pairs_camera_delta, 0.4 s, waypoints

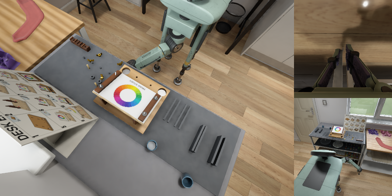R -409 -197 1497, -23 62 75, 84 51 -17, 15. Base. Camera 1375, 5 -38 -92

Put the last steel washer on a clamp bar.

position x=-7 y=+16 z=+18 rotation rx=-0.3 ry=-0.7 rz=-0.4 | base forward=+0 left=+0 turn_left=+0.0
